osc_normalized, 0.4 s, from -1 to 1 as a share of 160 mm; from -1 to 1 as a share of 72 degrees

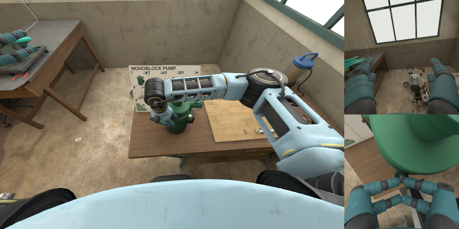R 391 10 193, 8 -9 -99, -42 -91 4, 3, tips 19 -9 109, 19 10 109, -19 5 108, -19 -6 108. L 477 426 527, 100 4 -7, 3 -99 -14, 112, tips 19 66 131, 19 -66 131, -19 -66 131, -19 66 131. Base. Camera 122 -3 675, 53 -4 -84, -8 -100 0

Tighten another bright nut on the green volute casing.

[0.061, 0.049, -0.001, 0.046, -0.044, -0.545, 1.00, 0.000, 0.004, -0.001, 0.000, 0.004, -0.001, 0.000, 0.000, -0.006, 0.000, -0.003, -0.001, 0.001, 0.002, -0.001, 0.000, 0.000, 0.000, -1.00, 0.000, 0.000, 0.000, 0.000, 0.000, 0.000, 0.000, 0.000, 0.000, 0.000, 0.000, 0.000, 0.000, 0.000, 0.000]
